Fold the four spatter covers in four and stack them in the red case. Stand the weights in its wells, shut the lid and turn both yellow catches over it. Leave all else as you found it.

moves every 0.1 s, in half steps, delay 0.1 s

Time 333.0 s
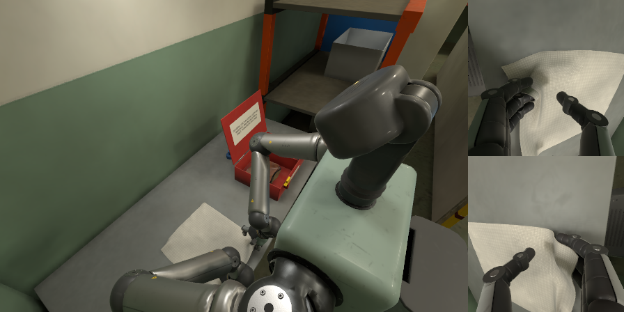C543 R515743370471592528574540446035t500473645i523525647m500525647r477525647e525638413 L484743325468591526426459553032t500527645i523471647m500477646r477474647e441641285

Li500503500m500502501
R503498497 L504498498499500498500m500499501
R508500494496498495500e510496513 L508498494495498493500i500503499m500498501
R513502490492498491500e523496527 L513500490491498489500
R519502488486498487500e540498537 L519502488487500484500m500498500
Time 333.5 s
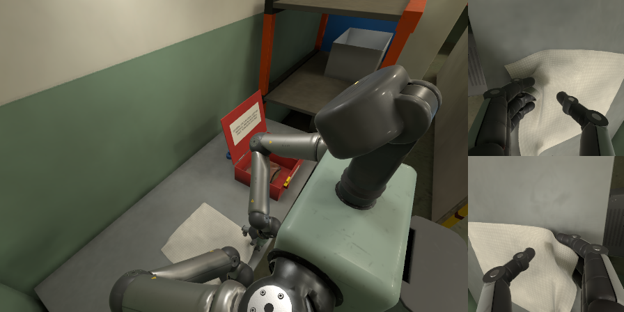C543 R515743369473593526576537446035t500473645i523525647m500525647r477525647e527638416 L485743324471593523424463553033t500527645i523474647m500476647r477475646e440641284

R525502483482498484500e549500544 L522502486483500481500
R527502482479498481500e551498543 L528502484482500477500
R525496483479498481500e539492536 L525496483482500477500
R519480488484498483500 L518478486485500480500
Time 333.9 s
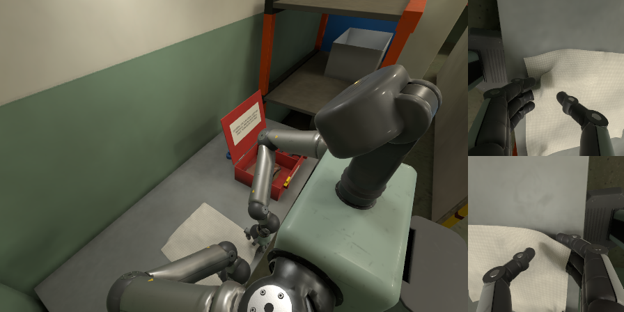C543 R521744365485598512580519443035t500473645i523525647m500525647r477525647e537638424 L490744321485598511420481557034t500527645i523475646m500475647r477475646e439639284

R510464493489500485500 L509464490487500486500
R494460502493500490500 L492462501492500491500
R483464512496500495500 L478464509
R474466520498500496500 L469466513498500496500
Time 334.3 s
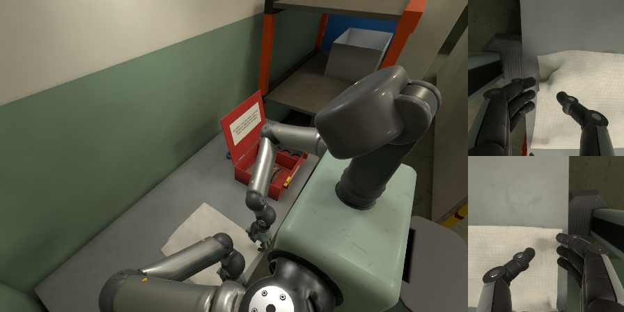C543 R521737365494600504581507442035t500473645i523525647m500525647r477525647e537631427 L491737320495600504419494558034t500527645i523475646m500475647r477475646e436633283

R471468523 L466470517
R470470521499500498500 L463470516497500499500
R470470521497500499500 L461468516497500499500
R469468524499500498500 L462468518498500496500
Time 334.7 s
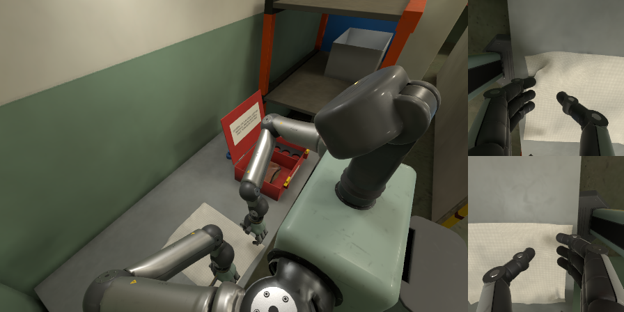C543 R515730369496600503581505442035t500473645i523525647m500525647r477525647e538624430 L483730324497600502418496558034t500527645i523475646m500475647r477475646e433626280

R471468523499500498500 L464470518
R468468522499500498500 L464468518499500498500
R470470521498500496500e496464506 L465468515497502499500e490462498
R470468521e490456502 L464468518497500499500
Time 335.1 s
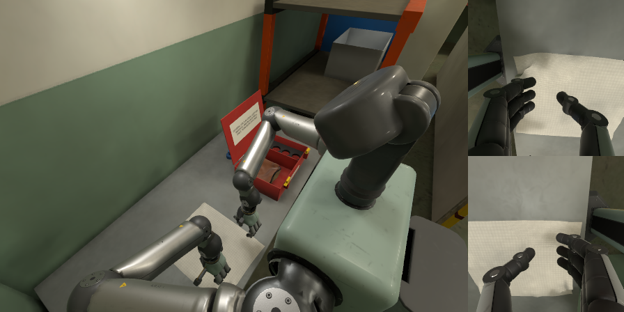C543 R508724375498600502581503442035t500473645i523525647m500525647r477525647e537617432 L474724328499600501418498558034t500527645i523475646m500475647r477475646e431619278

R471468523499500498500e492458501 L462470518499500498500
R470468521499500498500e501470506 L463470516499500498500
R470468521499500498500e502476506 L465470515497500499500
R472472521498500496500e499478503 L466470517497500499500
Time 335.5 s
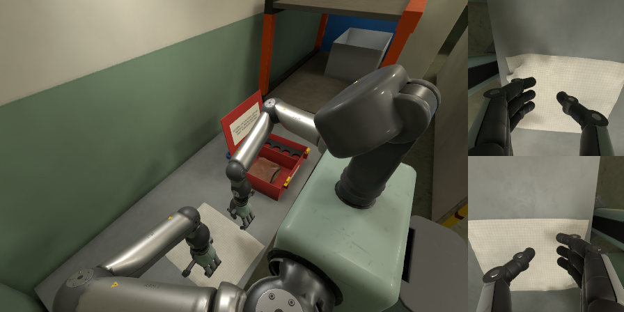C543 R500717380499600501581501442035t500473645i523525647m500525647r477525647e537610433 L466717331500600500419500558034t500527645i523475646m500475647r477475646e430612277

R476474519 L471474514
R480478515 L476478510499500498500
R487484510 L483484507
R494492502500500500500
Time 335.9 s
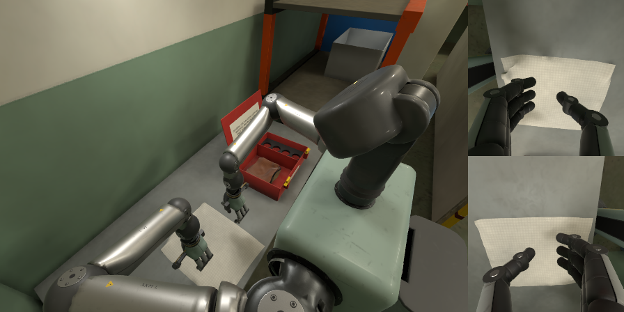C543 R496712384501600500581499442035t500473645i523525647m500525647r477525647e537607433 L460713334502600499419502558034t500527645i523475646m500475647r477475646e429610276

L500496500
R502498499
R502498499 L502498499
R502500499 L502500499
R502510499e500510500 L502510499e501512502
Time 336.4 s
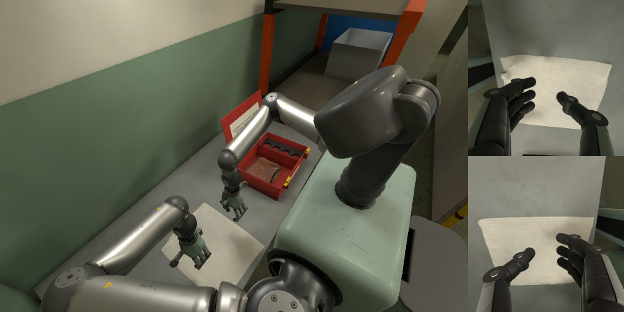C543 R495711384501600500581499442035t500473645i523525647m500525647r477525647e537606433 L459712335502600499419502558034t500527645i523475646m500475647r477475646e429609276

R502526499e500526500 L502526499e501528502
R504540498e499540498 L502540499e501540502
R502542499e497540499 L502542499e501540502
R500538500e497536499 L502538499e501538502
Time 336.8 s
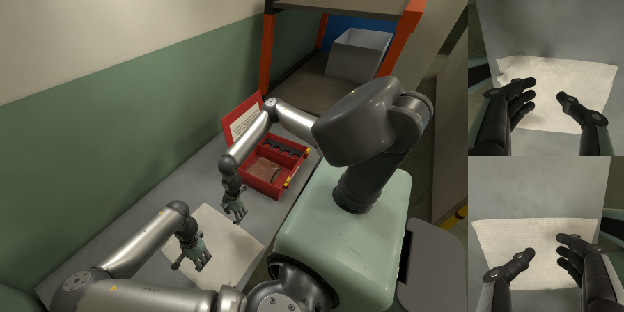C543 R495719384501600500581499442035t500473645i523525647m500525647r477525647e537613433 L459719335502600499419502558034t500527645i523475646m500475647r477475646e429616276

R502534499e500538500 L502534499e500538500
R504532498e500536500 L502532499e500536500
R504532498e500536500 L502532499e501534502
R501528497e500532500 L502530499e499530503
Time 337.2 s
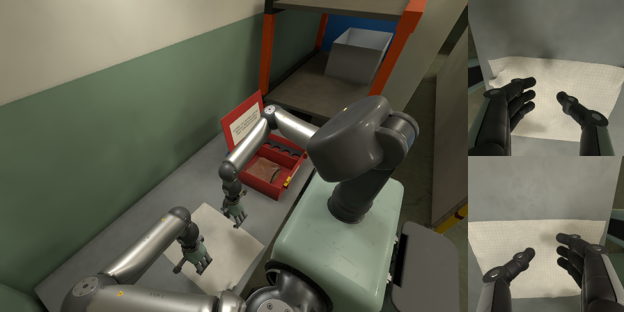C543 R495727384501600500581499442035t500473645i523525647m500525647r477525647e537621433 L459727335502600499419502558034t500527645i523475646m500475647r477475646e429624276

R502520499e500526500 L502520499e498528501
hold
R502500499
hold
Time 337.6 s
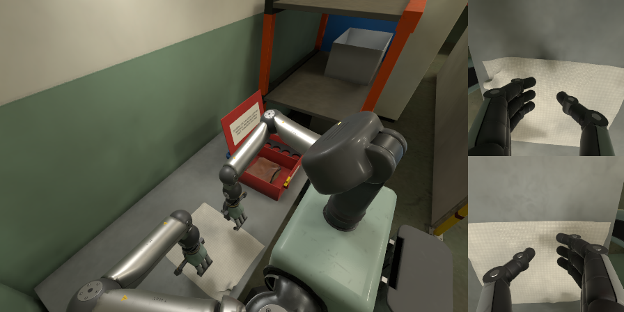C543 R495730384501600500581499442035t500473645i523525647m500525647r477525647e537624433 L459730335502600499419502558034t500527645i523475646m500475647r477475646e429627276

L503502497
hold
R500500500t500497500i500503500m500503500r500503500 L500502500t500503500i500497500m500497500r500498500
R497504503t500494500i500507500m500507500r500507500 L494504501t500506500i500494500m500494500r500494500
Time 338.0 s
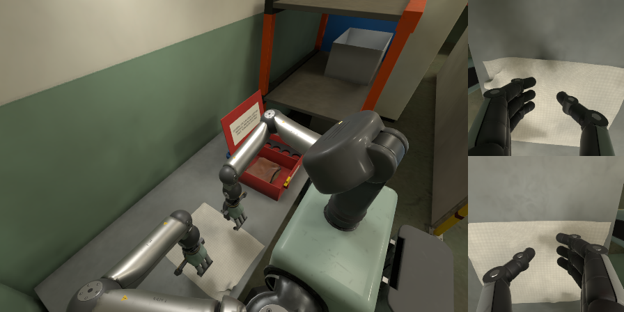C543 R495730384501600500581499442035t500472645i523525647m500525647r477526647e537624433 L459730335502600499419502558035t500527645i523475646m500475647r477474646e429627276

R492508508500502500500t500490500i500510500m500510500r500510500 L487508501500502500500t500510500i500490500m500491500r500491500
R489512511t500490500i500510500m500510500r500509500 L482512503t500510500i500490500m500490500r500490500
R487514514497502499500t500493500 L478514505500502500500
R485518515497504499500 L474516505
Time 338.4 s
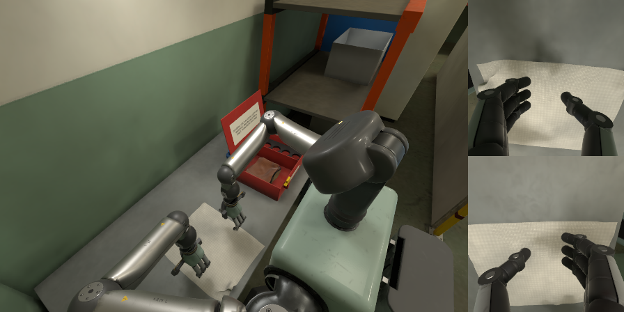C543 R492732387501600499581498441055t500463645i523536647m500536647r477535647e537626433 L455733335502600499419502559054t500536645i523465646m500465647r477465646e429629276

R485518515 L474518505501504502500
R487520514500502500500 L476520504
R489524511 L482524503
R494528507500502500500 L490528502500502500500
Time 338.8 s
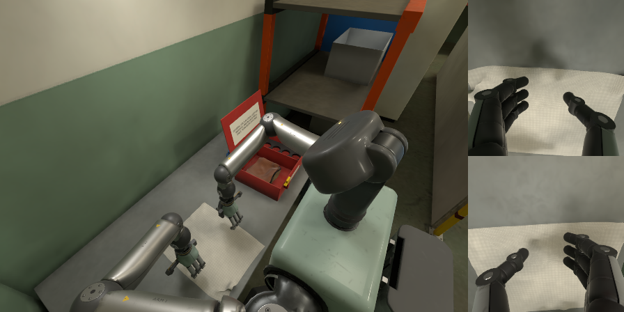C543 R489737390502600498580498439057t500462645i523537647m500537647r477536647e536629432 L449738337501600499420502561057t500538645i523463646m500463647r477463646e430631276

R497530503 L494530501
R500530500 L500530500
R501528497 L502528499
R502520499 L502520499
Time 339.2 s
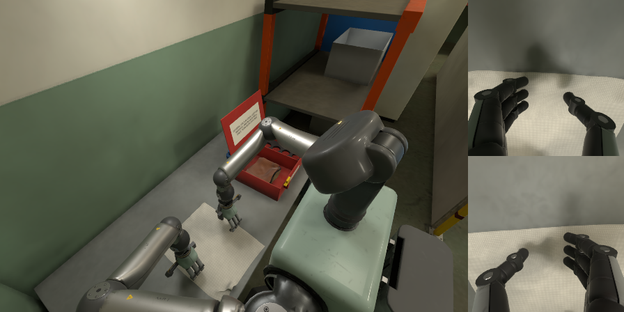C543 R488744391502600498579497439058t500462645i523537647m500537647r477536647e535632432 L448744337502600498421502561057t500538645i523463646m500463647r477463646e430634277

R502514499 L502512499
L502506499
hold
hold
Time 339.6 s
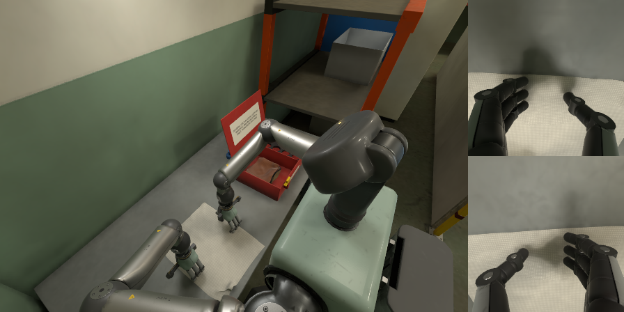C543 R488746391502600499579498439058t500462645i523537647m500537647r477536647e535634431 L448746337501600499421502561057t500538645i523463646m500463647r477463646e431636277

R502498499
R502500499 L502500499
R502504499 L502502499
R502506499 L502504499
R502504499 L502506499
R502504499 L502506499
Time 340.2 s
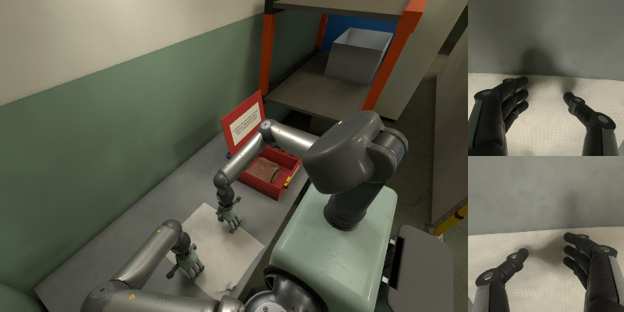C543 R488747391502600499579498439058t500462645i523537647m500537647r477536647e535635431 L448747337501600499421502561057t500538645i523463646m500463647r477463646e431637278

R504506498 L504504498
R503506497 L504504498
R501504497 L502506499
R502506499 L501506497
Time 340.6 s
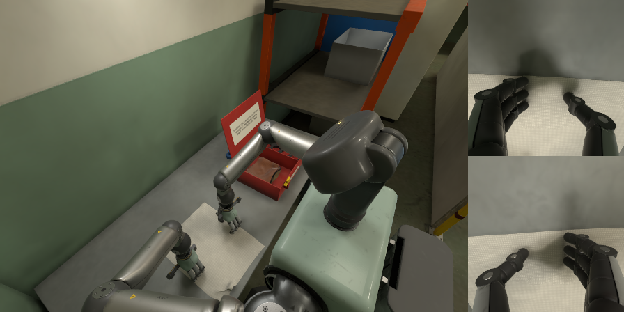C543 R488748390502600499579498439058t500462645i523537647m500537647r477536647e535636430 L448748337501600499421502561057t500538645i523463646m500463647r477463646e431637278

Lt500501500
hold
Rt500499501 L502506499t500501500
hold
Lt500502500
hold
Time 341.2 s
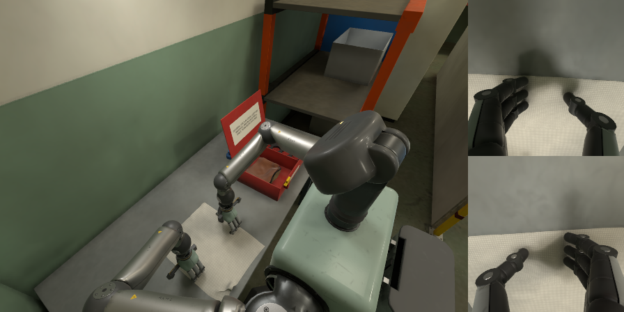C543 R488748390501600499579498439058t500462645i523537647m500537647r477536647e535636430 L448749337501600499421502561058t500538644i523463646m500463647r477463646e431637278

Ri500499500
Rt500500501m500499500r500499500 Lt500500501i500501501m500501500r500501500
R502504499500500500500t500504500i500495500m500495500r500495500 Lt500496500i500504500m500505500r500504500
R502504499501500502500t500505500 Lt500495500i500505500r500505500
Rt500505500i500495500m500495500r500495500 L503506497502498499500m500505500r500505500
R502506499t500505500i500495500m500495500r500495500 L503504497t500495500i500505500m500505500r500505500
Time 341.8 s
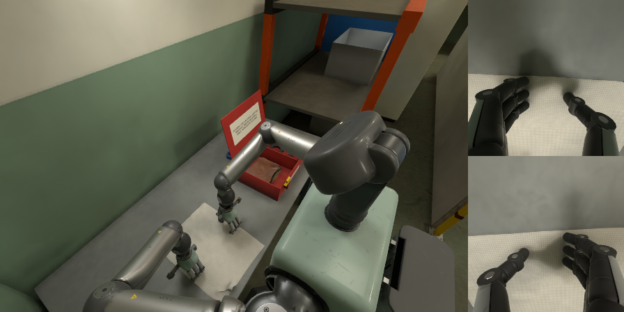C543 R488748390500600500579499439052t500464645i523534646m500534647r477533647e535636430 L448749337501600499421501561053t500536644i523466646m500466646r477466646e431637278

Rt500505500i500495500m500495500r500495500 L501504497500500500500t500495500i500504500m500505500r500505500
Rt500505500i500495500m500495500r500495500 Li500504500m500505500r500505500
R504504500t500505500i500495500m500495500r500495500 L502506499t500496500i500504500m500505500r500505500
Rt500505500i500495500m500495500r500495500 Lt500496500i500504500m500505500r500505500
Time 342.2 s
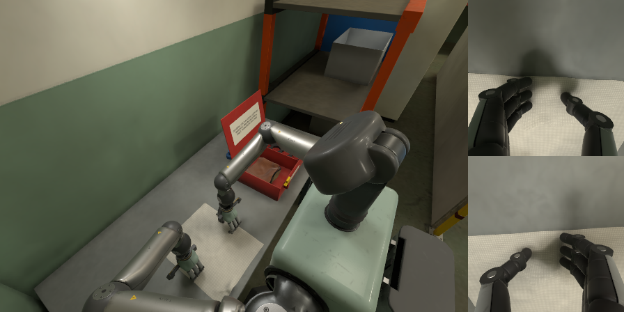C543 R488748390500600500579499439043t500468645i523530646m500529647r477528647e535636431 L448749337501600499421501561044t500532644i523470646m500471646r477471647e431637278

Rt500505500i500495500m500495500r500495500 Lt500496500i500504500r500505500
R502506499t500505500i500496500m500495500r500495500 L503504497t500496500i500504500m500505500r500505500
Rt500505500i500496500m500495500r500495500 Lt500496500i500504500r500505500
Rt500505500i500496500m500495500r500495500 Lt500496500i500504500m500504500r500505500
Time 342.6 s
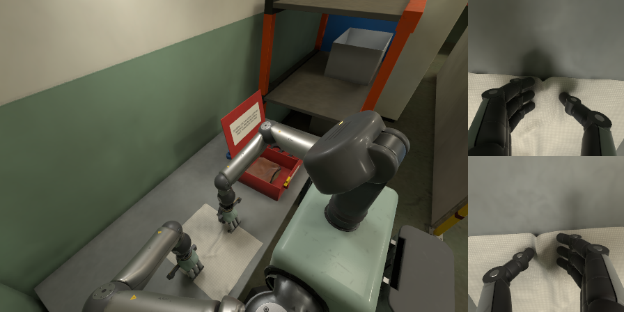C543 R488748391500600500579500439033t500473645i523525646m500524647r477523647e535636431 L448749337501600499421501561037t500530645i523475646m500475646r477476647e431637277

R504504498t500505500i500496500m500495500r500495500 L501506497t500496500i500504500m500504500r500505500
Rt500505500i500496500m500495500r500495500 Lt500496500m500504500r500505500
Rt500505500i500496501m500495500r500495500 Lt500496500i500503500m500504500r500505500
R502506499t500505500i500496501m500495500r500495500 Lt500496501i500503501m500504501r500505500
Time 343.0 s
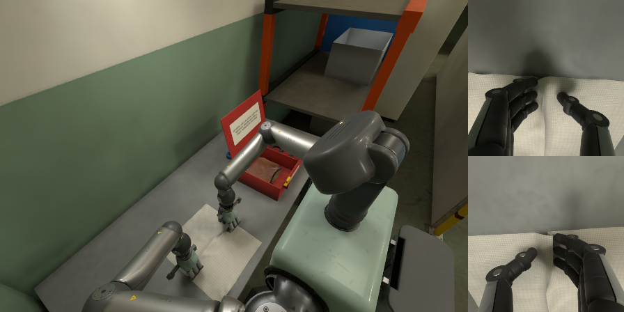C543 R488748390500600500579500439024t500477645i523521646m500519646r477518647e535636431 L448749337501600500421501561030t500527644i523478646m500479646r477481646e431637277

Rt500505500i500496500m500495500r500495500 Li500503501m500504501r500505500
Rt500504500i500496500m500495500r500495500 Lt500496500i500503500m500504500r500505500
Rt500504500i500496500m500495500r500495500 L504506498t500495500i500504500m500505500r500505500
Rt500504500i500496500m500495500r500495500 Lt500495500i500504500m500505500r500505500
